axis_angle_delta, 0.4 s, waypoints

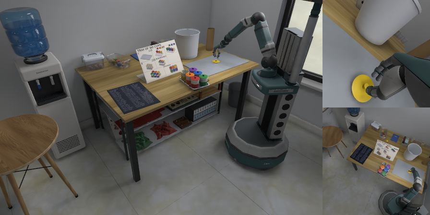R 338 -506 820, 0 0 -100, 46 -89 0, 25, tips 15 27 124, 21 67 125, 4 67 125. Base. Camera 919 1622 1678, 0 -83 -56, -100 3 -4

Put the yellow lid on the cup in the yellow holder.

position: 0.0 0.0 -3.7; rotation: 0.38 0.86 -0.35 0.2; gripper: 2.0; thumb: 0.0 0.3 0.0; index: 0.0 -0.2 0.0; middle: 0.0 -0.2 0.0
base: 0.0 0.0 0.0
